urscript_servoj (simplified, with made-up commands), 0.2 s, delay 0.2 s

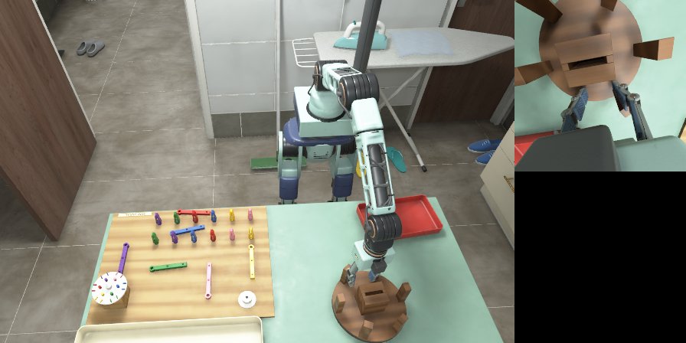R joints 2 58 7 71 -8 52 -4, 644 25 59, -1 -1 -100, 20 -98 1, 62. Torso joints 452. Base. Camera 1165 -293 1131, -67 2 -74, 4 100 -2
servoj([0.0269, 1.0043, 0.1221, 1.2442, -0.1411, 0.9132, -0.0783])
rq_move(141)
set_torso([0.452])
set_base([0.000, 0.000, 0.0000])

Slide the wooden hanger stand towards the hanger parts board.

servoj([0.0822, 0.8985, 0.1229, 1.4749, -0.1407, 0.8039, -0.1100])
rq_move(138)
